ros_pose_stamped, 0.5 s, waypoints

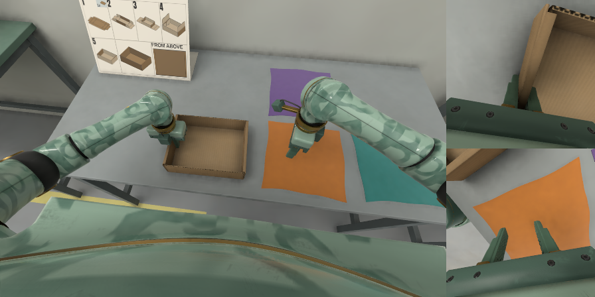R 405 -168 887, -2 -1 -100, 97 -25 -2, 48. L 416 219 796, 1 0 -100, 2 -100 0, 9. Base. Head 7 63. Camera 113 8 1401, 45 5 -89, 12 -99 0
right_pose: {position: {x: 0.4047, y: -0.1684, z: 0.8865}, orientation: {x: -0.789, y: -0.614, z: 0.009, w: 0.004}}
right_gripper: {position: 0.0484}
left_pose: {position: {x: 0.4162, y: 0.2193, z: 0.7964}, orientation: {x: 1.000, y: 0.008, z: 0.005, w: 0.001}}
left_gripper: {position: 0.0093}
base: {forward: 0.0000, left: 0.0000, turn_left: 0.000}
head: {pan: 0.120, tilt: 1.099}

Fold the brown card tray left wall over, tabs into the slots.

right_pose: {position: {x: 0.4042, y: -0.1685, z: 0.8861}, orientation: {x: -0.792, y: -0.611, z: 0.009, w: 0.002}}
left_pose: {position: {x: 0.4155, y: 0.2191, z: 0.7956}, orientation: {x: 1.000, y: 0.009, z: 0.007, w: -0.001}}
left_gripper: {position: 0.0069}
base: {forward: 0.0000, left: -0.0005, turn_left: 0.000}
head: {pan: 0.114, tilt: 1.099}
